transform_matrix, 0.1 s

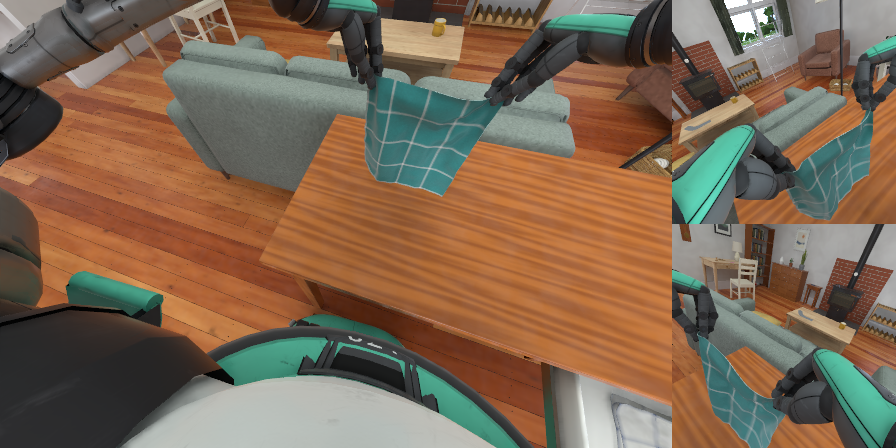R 527 -132 1059, 0 46 -89, 95 27 14, 0, tips 15 42 125, 22 51 126, 4 50 127, -13 47 121, -27 49 109. L 538 69 1058, -3 -40 -92, -92 37 -13, 0, tips 13 -40 125, 21 -51 126, 4 -51 126, -13 -47 121, -27 -49 110. Base. Head 15 54. Camera 122 19 1277, 46 15 -87, 26 -97 -3
right matrix: -0.303 0.953 0.001 0.527 0.847 0.268 0.459 -0.132 0.437 0.140 -0.889 1.059; gripper: 0.000; thumb: 0.015 0.042 0.125; index: 0.022 0.051 0.126; middle: 0.004 0.050 0.127; ring: -0.013 0.047 0.121; little: -0.027 0.049 0.109
left matrix: -0.393 -0.919 -0.026 0.538 -0.840 0.370 -0.397 0.069 0.375 -0.135 -0.917 1.058; gripper: 0.000; thumb: 0.013 -0.040 0.125; index: 0.021 -0.051 0.126; middle: 0.004 -0.051 0.126; ring: -0.013 -0.047 0.121; little: -0.027 -0.049 0.110
base: 0.000 0.000 0.000
head: 0.263 0.942

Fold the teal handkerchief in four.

right matrix: -0.297 0.955 -0.010 0.517 0.849 0.269 0.456 -0.130 0.438 0.127 -0.890 1.058; thumb: 0.017 0.063 0.116; index: 0.020 0.040 0.122; middle: 0.005 0.042 0.123
left matrix: -0.389 -0.921 -0.036 0.528 -0.842 0.371 -0.392 0.072 0.374 -0.122 -0.919 1.057; thumb: 0.017 -0.063 0.117; index: 0.020 -0.039 0.121; middle: 0.005 -0.046 0.123; ring: -0.013 -0.048 0.121
